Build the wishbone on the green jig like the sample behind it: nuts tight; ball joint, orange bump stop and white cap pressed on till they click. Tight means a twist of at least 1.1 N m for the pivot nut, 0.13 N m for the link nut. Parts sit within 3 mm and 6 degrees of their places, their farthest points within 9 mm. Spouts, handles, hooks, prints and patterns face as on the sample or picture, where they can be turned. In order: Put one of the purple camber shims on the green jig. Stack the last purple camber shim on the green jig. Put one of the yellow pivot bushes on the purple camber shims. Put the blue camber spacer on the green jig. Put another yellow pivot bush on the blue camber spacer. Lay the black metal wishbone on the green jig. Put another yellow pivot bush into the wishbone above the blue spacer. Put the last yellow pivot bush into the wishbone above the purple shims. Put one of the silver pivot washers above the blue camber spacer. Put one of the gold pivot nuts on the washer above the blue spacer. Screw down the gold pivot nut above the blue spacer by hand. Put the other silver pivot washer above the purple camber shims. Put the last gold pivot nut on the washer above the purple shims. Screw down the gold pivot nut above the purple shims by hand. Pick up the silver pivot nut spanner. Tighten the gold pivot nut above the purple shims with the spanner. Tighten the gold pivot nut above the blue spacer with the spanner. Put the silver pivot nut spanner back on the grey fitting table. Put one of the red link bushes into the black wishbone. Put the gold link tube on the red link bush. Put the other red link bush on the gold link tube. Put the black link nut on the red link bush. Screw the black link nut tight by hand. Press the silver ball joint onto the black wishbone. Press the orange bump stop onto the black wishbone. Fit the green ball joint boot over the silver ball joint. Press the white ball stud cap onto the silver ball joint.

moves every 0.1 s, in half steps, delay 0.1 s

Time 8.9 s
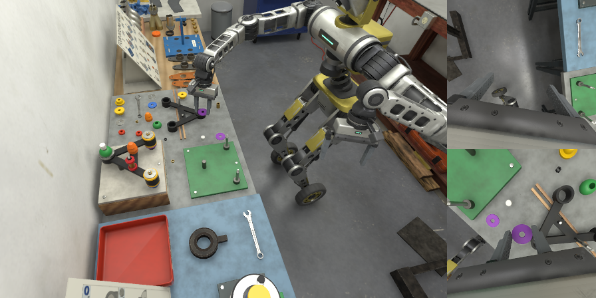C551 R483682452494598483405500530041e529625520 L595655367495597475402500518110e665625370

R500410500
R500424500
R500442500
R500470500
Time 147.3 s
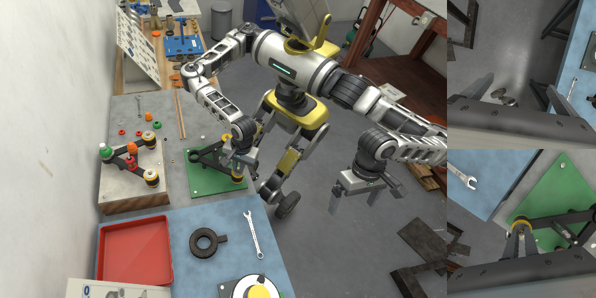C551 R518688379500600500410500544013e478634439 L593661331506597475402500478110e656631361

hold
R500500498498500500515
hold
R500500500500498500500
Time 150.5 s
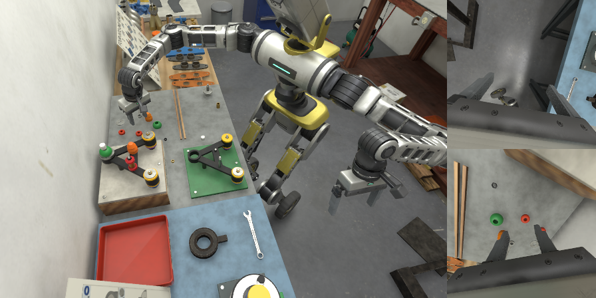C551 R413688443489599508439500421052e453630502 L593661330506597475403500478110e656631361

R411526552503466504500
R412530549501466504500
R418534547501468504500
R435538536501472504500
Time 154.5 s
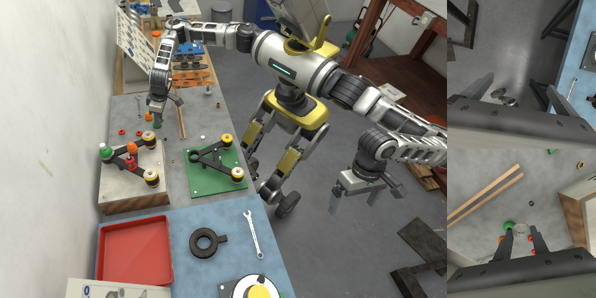C551 R443690441482598501494500400036e455630512 L592661330506597475403500478110e655631361

R597484470500488498500
R597484470500488500500e492492459
R597484470500488500500
R597482470500488498500
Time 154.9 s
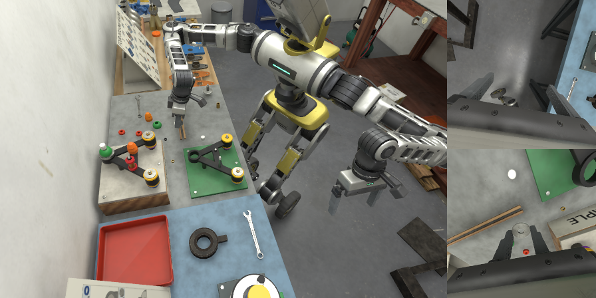C551 R464686434482598499503500400036e453629503 L593661330506597475403500478110e655631361

R597482472502488498500
R597482470500488500500
R597484470500488500500
R597484472500488500500
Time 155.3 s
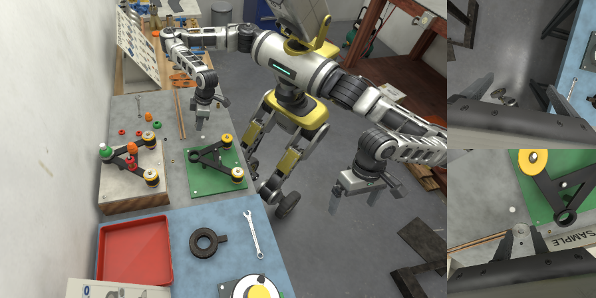C551 R485682427482598498512500401036e453629487 L593661330506597475403500478110e655631361

R595488472500488498500
R591496472500490498500
R573508477500492500500
R554518484500492500500
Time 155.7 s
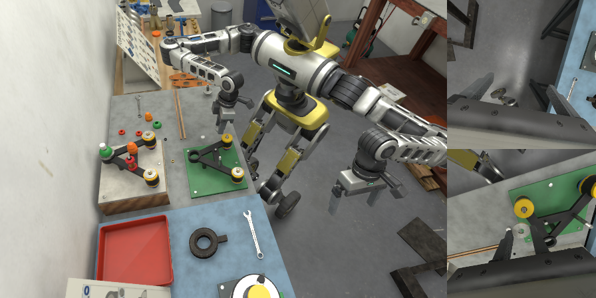C551 R505681422482598497520500402036e457630468 L593661330506597475403500478110e655631361

R529514490
hold
R500500500
hold
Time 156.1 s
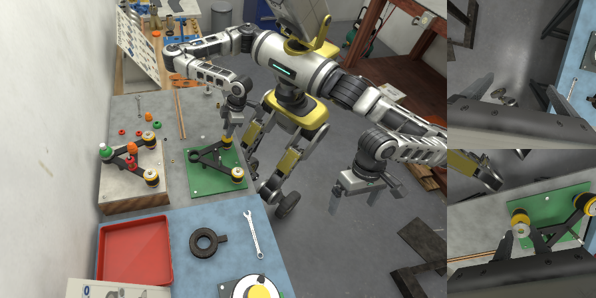C551 R508683420483598496522500402036e459631464 L592661330506597475403500478110e655631361

R500502500
R498508500
R498516500
R500516500500500498500
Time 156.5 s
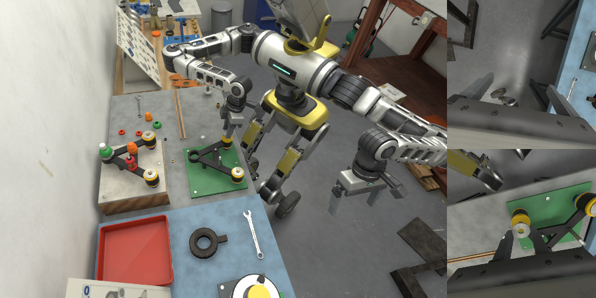C551 R508685420483598496522500402036e459632465 L592661330506597475403500478110e655631361

R500512500
R500510502
R500508500
R500508500
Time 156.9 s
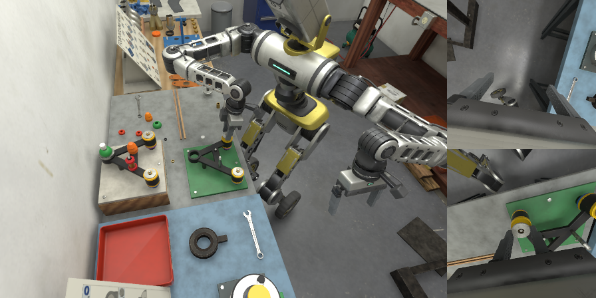C551 R508687421484599496522500402036e459633465 L593661330506597475403500478110e655631361

R500510500
R500510500
R500508500
hold
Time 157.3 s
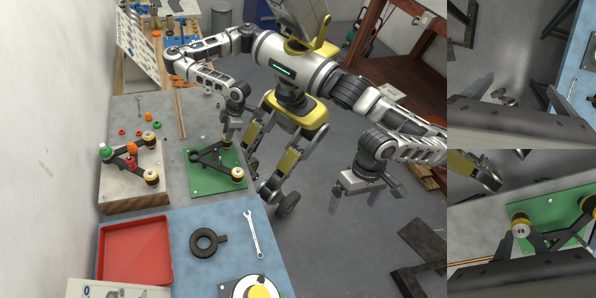C551 R508689420484599496522500402036e459635465 L593661330506597475403500478110e655631361

R500502500
hold
hold
R500500500500500500511
hold
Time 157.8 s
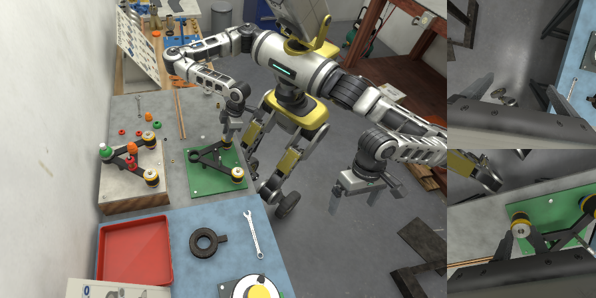C551 R508690420484599496522500402041e459635465 L593661330506597475403500478110e655631361

hold
hold
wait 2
R500482500
R494466499500500500482
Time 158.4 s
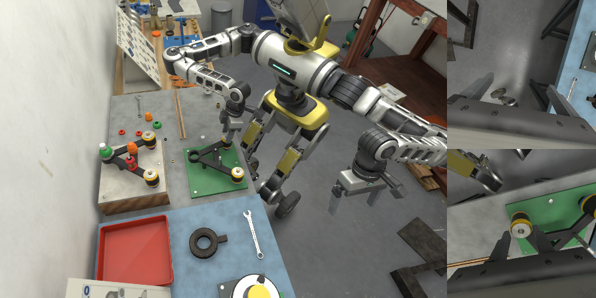C551 R508688420484599496522500402047e459634465 L592661330506597475403500478110e655631361

R468462489500494500500
R436466479500490500500
R415478474500488500500
R409492471500488500500
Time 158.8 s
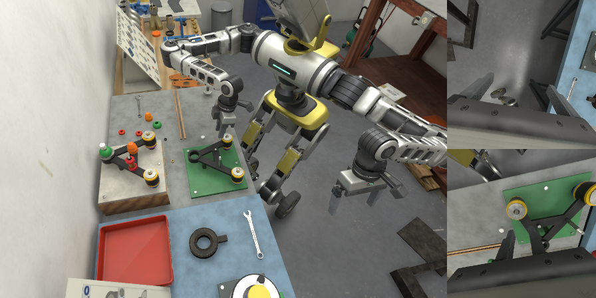C551 R496681417484599495528500404029e456629472 L592661330506597475402500478110e655631361

R407502471500488502500
R407506471500488502500
R407506471500486500500
R409506471500486500500
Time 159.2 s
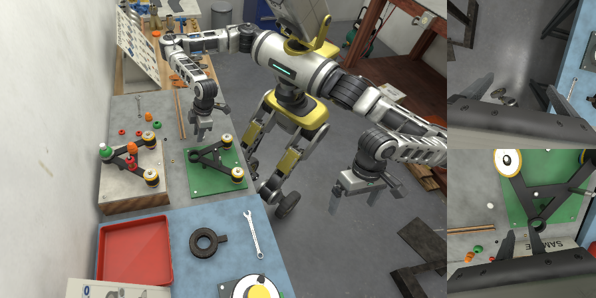C551 R475682410484599494537500407029e454629479 L593661330506597475403500478110e655631361

R411512471500488500500
R415518474500488502500
R434526479498490502500
R456532486498492500500
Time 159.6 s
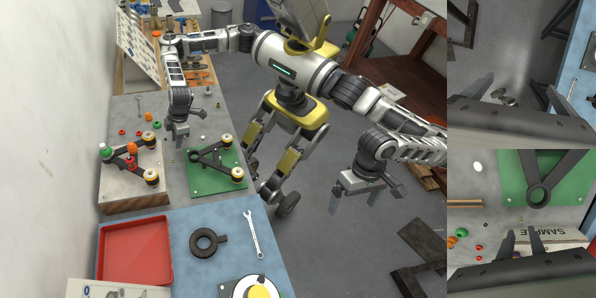C551 R458686405485599493544500410029e454630480 L592661330506597475403500478110e655631361

R477544493
R493556497e503518493
R502556498
R502546500
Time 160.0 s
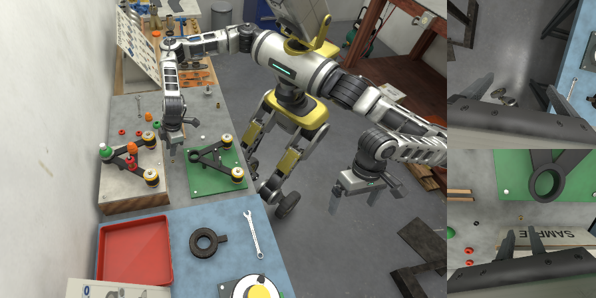C551 R455697404485599492546500411029e455634479 L592661330506597475403500478110e656631361

R500526500
R500508500
hold
hold
R502520500500516500500
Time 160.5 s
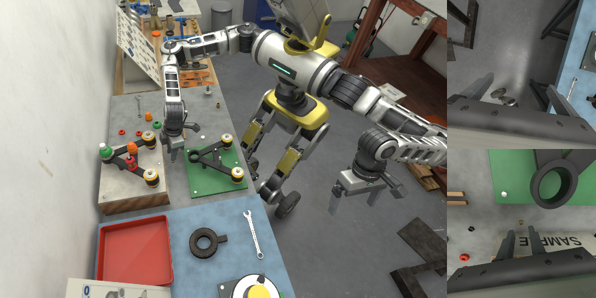C551 R455700404485599492546500411029e455636479 L593661330506597475403500478110e656631361

R502540500500530500500
R502542500500524500500
R500532500500514502500
R500518500
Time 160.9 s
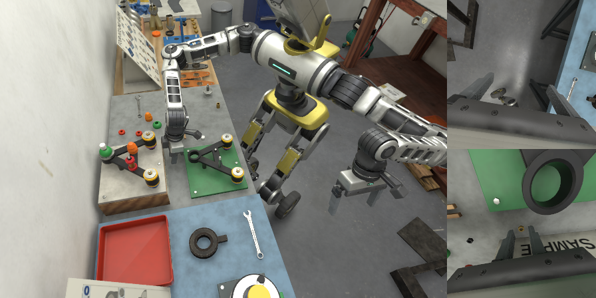C551 R455707404484599494532500405029e456640477 L592661330506597475403500478110e656631361

R500508500
hold
R500500500500500500471
hold
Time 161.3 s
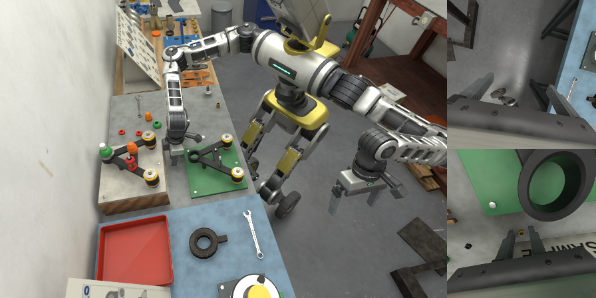C551 R455709404483598495530500405029e456640477 L592661330506597475403500478110e656631361

hold
hold
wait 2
R500482500
R502460502500498500500
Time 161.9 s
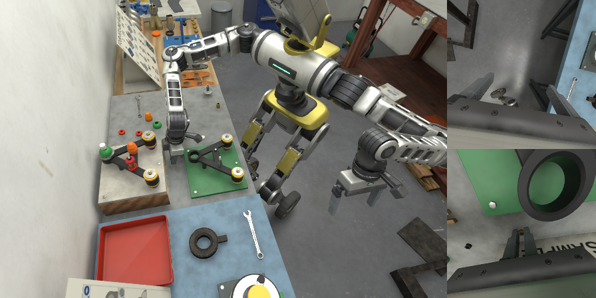C551 R455709404483598495530500405011e456640477 L592661330506597475403500478110e656631361

R521436507500486500500
R542418512500474498500
R559414519500470500500
R570424524502468500500
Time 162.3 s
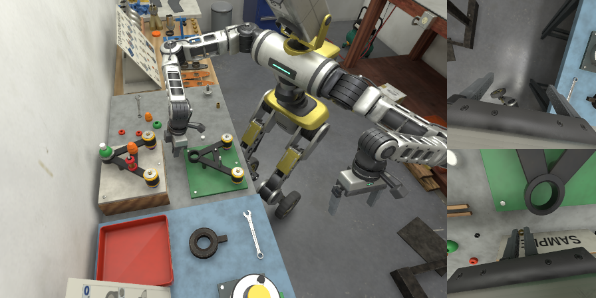C551 R461694406484598492542500409011e454632481 L592661330506597475403500478110e656631361

R585448528502466500500
R597470530502466500500
R604480533500468500500
R606482533500468498500
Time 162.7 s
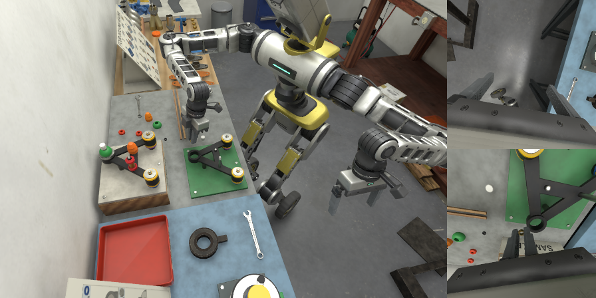C551 R481683412486598489564501423011e454629481 L593661330506597475403500478110e656631361

R604486533500468498500
R600492532502468500500
R583506526502472500500
R561518519500480498500
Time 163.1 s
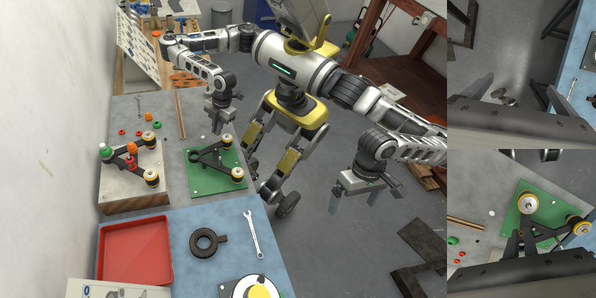C551 R503681419489598486580501440011e455629474 L593661330506597475403500478110e656631361

R534514509500488498500
R510504502
hold
hold
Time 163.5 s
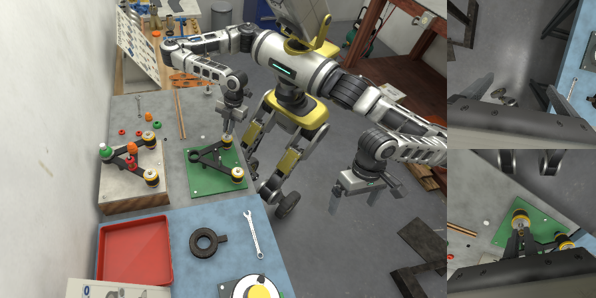C551 R509683421491598485585500447011e456630472 L592661330506597475402500478110e656631361

R498510500e502500500
R500518500e500502500
R500518500
R500512500
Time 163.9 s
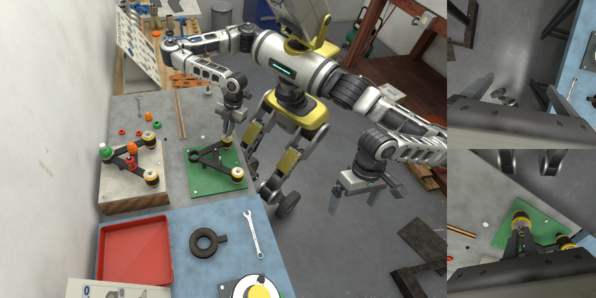C551 R509686421491598485584500447011e456631472 L593661330506597475403500478110e656631361

R500510500
R500510500
R500506500
hold
hold
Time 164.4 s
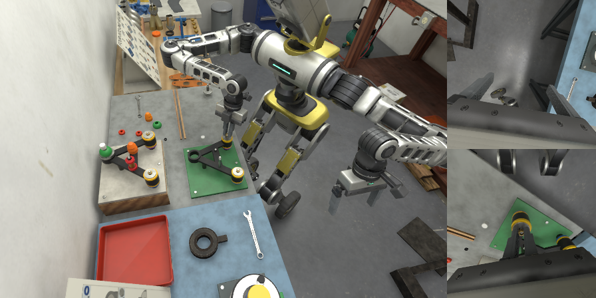C551 R509687421491598485584500446011e456632472 L593661330506597475403500478110e655631361

R498506500500500500510
R498506500500500500509
hold
hold
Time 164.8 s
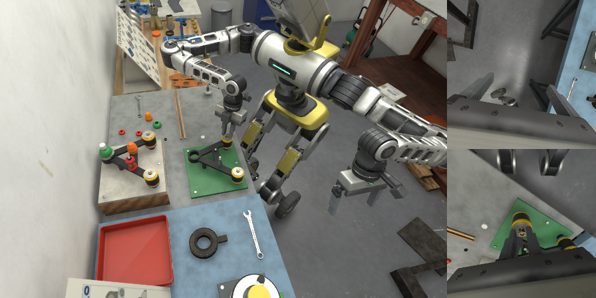C551 R509688421491598485584500446020e456632472 L592661330506597475403500478110e655631361

R502496500506500497500
R502492500513500492500
R500492498519500489500
R500500500520500487500
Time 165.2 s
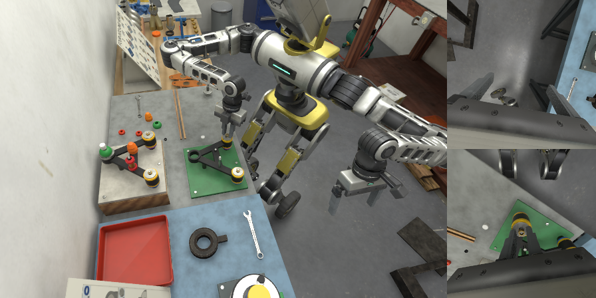C551 R509687421496600493584500446020e456631471 L593661330506597475403500478110e655631361

R500504500515500490500
hold
hold
hold
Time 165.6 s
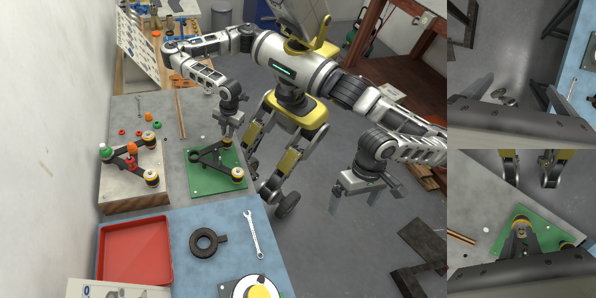C551 R509687421500600500584500446020e457632471 L593661330506597475403500478110e655631361

R500500500500500500480
hold
hold
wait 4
R500502500500506500500
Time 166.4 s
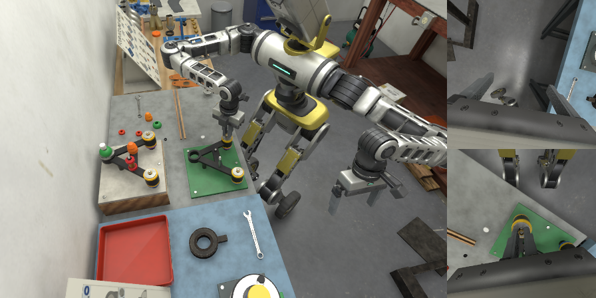C551 R509687421500600500584500446011e457632471 L592661330506597475403500478110e655631361

R500502500500542500500
R500502500500580500500
R500502500500598500500
R500502500500602500500
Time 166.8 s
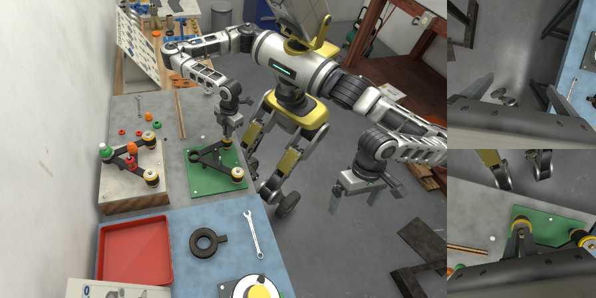C551 R509687421500600500549500413011e457633471 L593661330506597475403500478110e656631361

R500502500500602500500
R500502500500602500500
R500502500500602500500
R500502500502602500500
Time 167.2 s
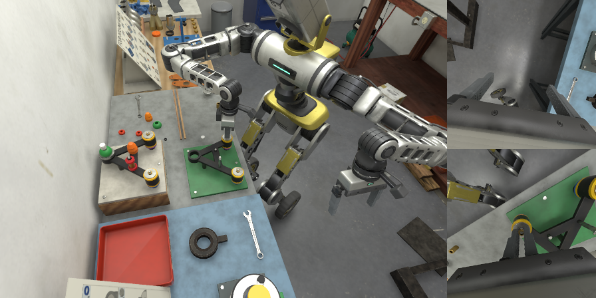C551 R509687421500600500474500403011e457635471 L593661330506597475403500478110e656631361

R500502500502602500500
R500502500500602500500e500500500
R500502500500602500500
R500502498500602500500
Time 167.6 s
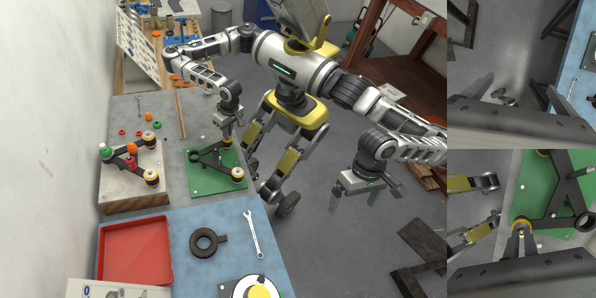C551 R509687421500600500414500449011e457636471 L593661330506597475403500478110e655631361

R500502498500602500500
R500502498500602500500
R500502498500602500500
R500502500500602500500
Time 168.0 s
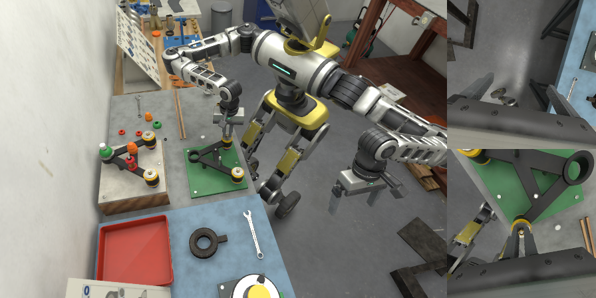C551 R509687421500600500403500523011e458639471 L593661330506597475403500478110e656631361

R500502500500600500500
R500502500500600500500
R498502500500602500500
R498502500500602500500
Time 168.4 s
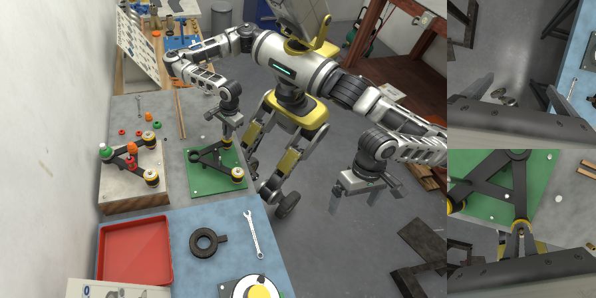C551 R509687421500600500446500584011e458641471 L593661330506597475403500478110e656631361

R498502500500602500500
R498502500500602500500
R498502500500602502500
R498500500500594502510
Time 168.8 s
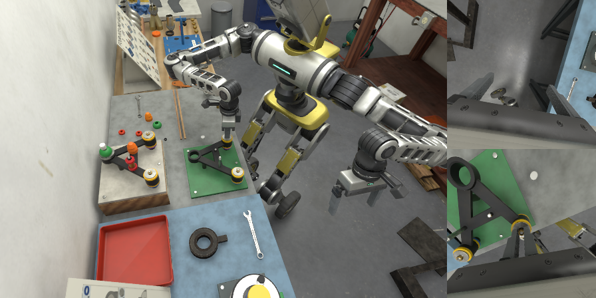C551 R509687421500600500520500598011e459644471 L593661330506597475403500478110e656631361

R498500500500558500508
R500498500500514500500
R502498500500460500500
R502498498500414500500
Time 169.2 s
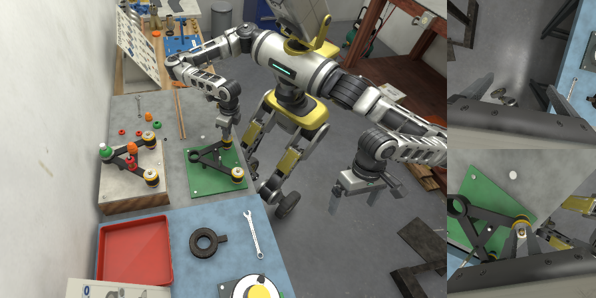C551 R509687421500600500532500595019e459645471 L592661330506597475403500478110e655631361

R500500498500396500500
R500500500500394500500e496480499
R500500500498394500500
R500500500498394500500
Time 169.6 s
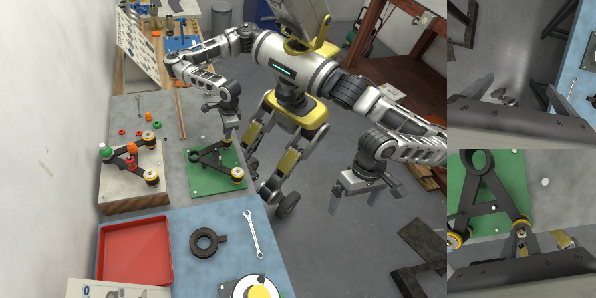C551 R509687420500600500455500589019e458641471 L592661330506597475403500478110e656631361

R500500500500394500500
R500500500500392500500
R500500500500392500500
R500500500500394500500
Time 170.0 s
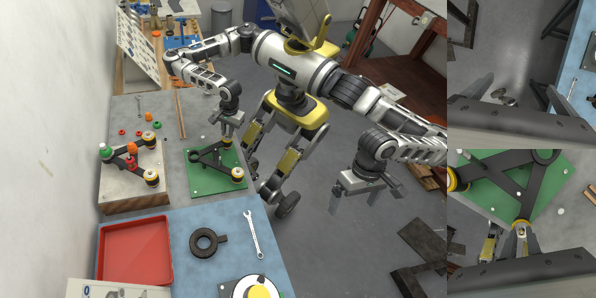C551 R509687421500600500404500529019e458639471 L592661330506597475403500478110e656631361

R500500500500394500500
R500500500500394500500
R500500500500394500500
R500500500500394500500
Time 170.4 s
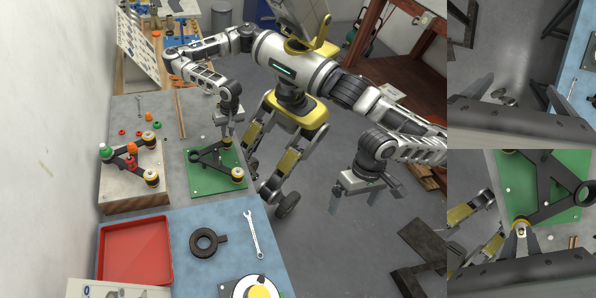C551 R509687420500600500413500452019e457637471 L593661330506597475403500478110e656631361

R500500500500394500500
R500500500500394500500
R500500500500392500500
R500500502502392500500
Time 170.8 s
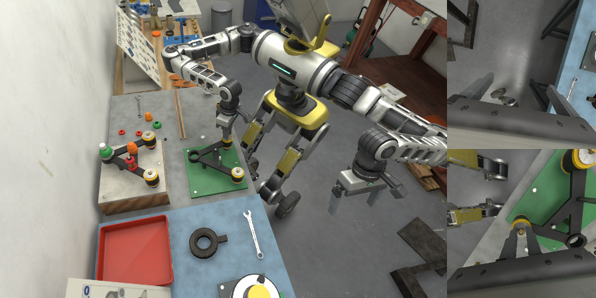C551 R509687420500600500475500403019e457635471 L593661330506597475403500478110e656631361

R500500502502394500500
R500500500500394500500
R500500500500394498500
R500500500500394500500
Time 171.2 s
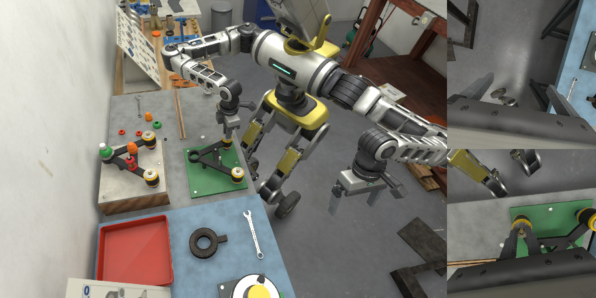C551 R509687421500600500552500415019e457634471 L593661330506597475403500478110e656631361

R500500500500394500500
R500500500500392500500e500486498
R498500500500394500500
R500500500500402500500
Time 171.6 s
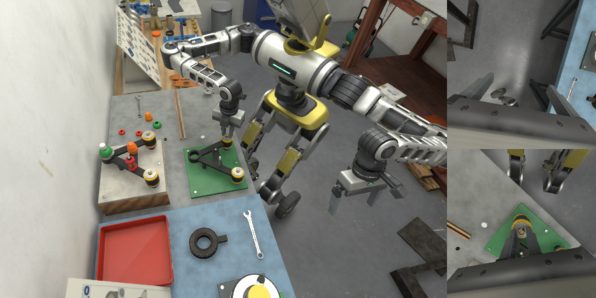C551 R509687421500600500598500478019e457631471 L593661330506597475403500478110e656631361

R500500500500438500500
R500500500500478500500
hold
R500500500500500500481
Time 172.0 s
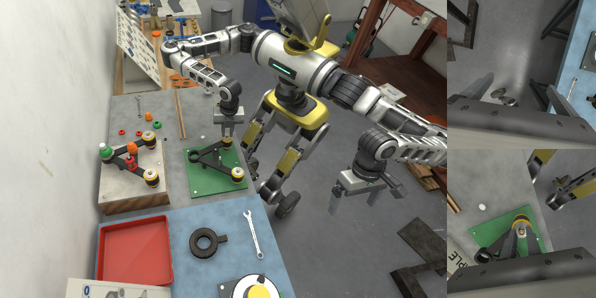C551 R509687421500600500600500506019e457631470 L592661330506597475403500478110e656631361

hold
hold
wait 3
R500500500500544500500
R500500500500590500500
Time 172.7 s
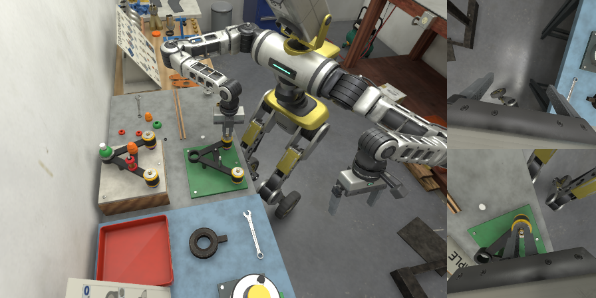C551 R509687421500600500600500502012e457631470 L593661330506597475403500478110e656631361

R500500500500606500500
R500500500500606500500
R500500500500606500500
R500500500500606500500
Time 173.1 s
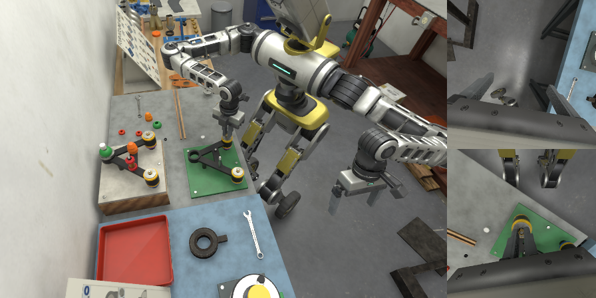C551 R509687421500600500572500430012e457633471 L593661330506597475403500478110e656631361

R500500500500606500500e500502500
R500500500500606500500
R500500500500608500500
R500500500500608500500
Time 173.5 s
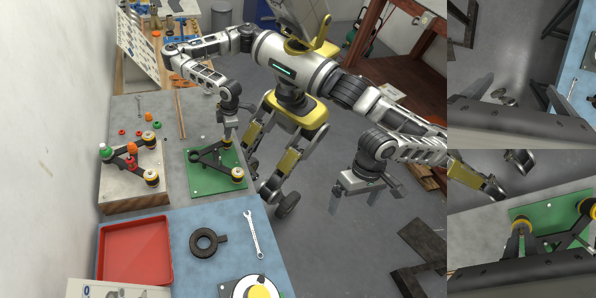C551 R509687421500600500500500400012e457635471 L593661330506597475403500478110e656631361

R500500500500606500500
R500500500500606500500
R500500498500606500500
R500500498500606500500
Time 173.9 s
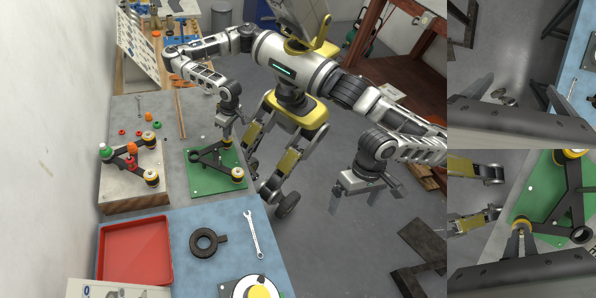C551 R509687421500600500427500431012e457637471 L592661330506597475403500478110e656631361

R500500498500606500500
R500500498500606500500e500502500
R500500498500608502500
R500500498500608502500
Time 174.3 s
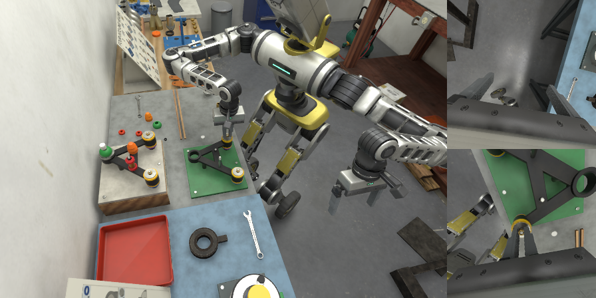C551 R509687421500600500400500504012e458638471 L592661330506597475403500478110e656631361

R500500500500606500500
R500500500500606500500
R498500500500606500500
R498500500500606500500
